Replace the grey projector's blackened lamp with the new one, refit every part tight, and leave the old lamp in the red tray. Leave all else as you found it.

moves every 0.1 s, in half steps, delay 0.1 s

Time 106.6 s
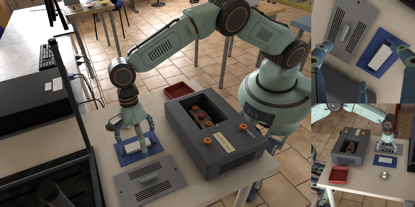C540 R474638368507598483465518592125t500424647i559534647m441534647e549553408

R509456503500494500500t500510500i490494500m511494500
R514462507498488499500t500509500i490494500m510494500
R519470511499484497500t500508500i490494500m510494500
R524484515499480497500t500508500i490494500m511494500
R534494518498474499500t500509500i490494500m511494500
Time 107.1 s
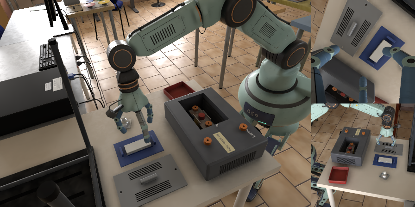C540 R477626370508598483458519589094t500438647i545526647m455526647e552547410

R544498524498468499500t500510500i490494500m511494500
R549498528499464497500t500510500i489494500m511494500
R549498528499462497500t500509500i489494500m511494500
R550500526499462497500t500512500i489494500m511494500
R552500527499460497500t500512500i495497500m505497500
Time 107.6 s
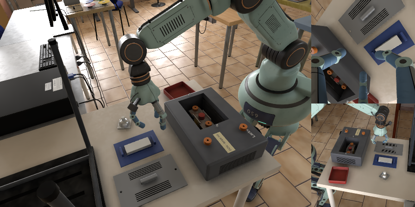C540 R488625376514598484436521574065t500451647i532518647m469518647e559539413

R552500527499460496500t500512500i495497500m505497500
R551500529499462496500t500513500i496498500
R549500528499462496500t500507500i498499500m501499500
R550500526499460496500t500505498i492495497m507496497
R552500527499460496500t500505500i499500500m500500499
